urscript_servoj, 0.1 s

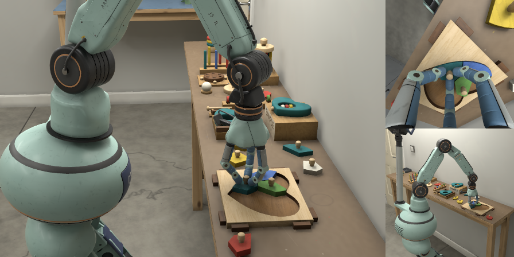R joints 31 21 119 7 33 -46, 346 -219 34, 0 0 -100, 99 16 0, 16, tips 0 -17 145, 13 8 145, -13 8 145. Torso joints 275. Base. Camera 163 -1259 613, 6 92 -40, 100 -7 -1
servoj([0.5415, 0.3680, 2.0712, 0.1249, 0.5837, -0.7973])
rq_move(227)
set_thumb([0.000, -0.017, 0.145])
set_index([0.013, 0.008, 0.145])
set_middle([-0.013, 0.008, 0.145])
set_torso([0.275])
set_base([0.000, 0.000, 0.0000])

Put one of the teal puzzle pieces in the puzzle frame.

rq_move(206)
set_thumb([0.000, -0.021, 0.146])
set_index([0.018, 0.011, 0.146])
set_middle([-0.019, 0.011, 0.146])
